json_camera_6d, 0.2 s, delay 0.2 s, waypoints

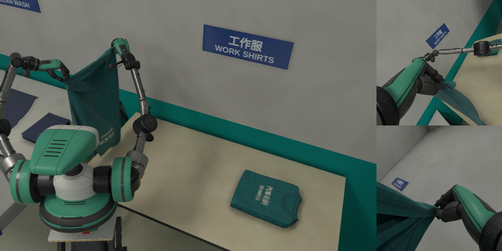R -412 -438 1818, -47 -19 86, -20 -93 -31, 0, tips 14 37 125, 22 53 126, 2 50 127, -13 48 122, -28 49 109. L -579 -215 1553, 35 59 73, -84 54 -4, 0, tips 14 -39 125, 22 -51 126, 5 -49 125, -12 -47 122, -28 -49 110. Base. Camera 2336, 2 -76 -65
{"right": {"position": [-0.412, -0.438, 1.818], "rotation": [-0.861, 0.319, -0.396, -0.202, -0.929, -0.309], "gripper": 0.000, "thumb": [0.014, 0.037, 0.125], "index": [0.022, 0.053, 0.126], "middle": [0.002, 0.050, 0.127], "ring": [-0.013, 0.048, 0.122], "little": [-0.028, 0.049, 0.109]}, "left": {"position": [-0.579, -0.215, 1.553], "rotation": [0.415, 0.600, -0.684, -0.840, 0.541, -0.036], "gripper": 0.000, "thumb": [0.014, -0.039, 0.125], "index": [0.022, -0.051, 0.126], "middle": [0.005, -0.049, 0.125], "ring": [-0.012, -0.047, 0.122], "little": [-0.028, -0.049, 0.110]}, "base": [0.000, 0.000, 0.000]}

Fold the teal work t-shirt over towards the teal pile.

{"right": {"position": [-0.371, -0.362, 1.857], "rotation": [-0.845, 0.339, -0.414, -0.265, -0.937, -0.226], "gripper": 0.000, "thumb": [0.021, 0.080, 0.099], "index": [0.019, 0.028, 0.113], "middle": [0.006, 0.035, 0.118], "ring": [-0.013, 0.047, 0.122], "little": [-0.028, 0.049, 0.109]}, "left": {"position": [-0.538, -0.140, 1.592], "rotation": [0.427, 0.594, -0.681, -0.832, 0.553, -0.040], "gripper": 0.000, "thumb": [0.021, -0.083, 0.099], "index": [0.017, -0.024, 0.112], "middle": [0.006, -0.037, 0.118], "ring": [-0.012, -0.047, 0.122], "little": [-0.028, -0.049, 0.110]}, "base": [0.000, 0.000, 0.000]}
